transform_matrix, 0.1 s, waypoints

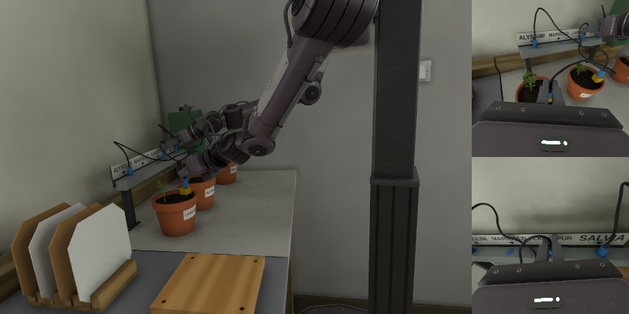R 632 76 996, 86 34 -38, 36 -93 -2, 6. L 390 274 965, 89 -21 -40, -23 -97 0, 6. Base. Camera -110 897 1165, 47 -86 -21, -88 -46 -8
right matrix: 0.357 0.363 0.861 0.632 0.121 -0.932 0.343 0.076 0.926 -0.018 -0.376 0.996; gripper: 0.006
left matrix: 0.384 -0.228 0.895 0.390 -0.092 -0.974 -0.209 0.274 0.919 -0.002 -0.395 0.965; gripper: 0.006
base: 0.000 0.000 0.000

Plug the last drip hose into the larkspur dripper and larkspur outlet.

right matrix: 0.447 0.354 0.822 0.628 0.171 -0.935 0.310 0.070 0.878 0.002 -0.478 0.962; gripper: 0.001
left matrix: 0.466 -0.228 0.855 0.386 -0.108 -0.974 -0.201 0.275 0.878 0.001 -0.478 0.944; gripper: 0.000
base: 0.001 0.000 -0.001
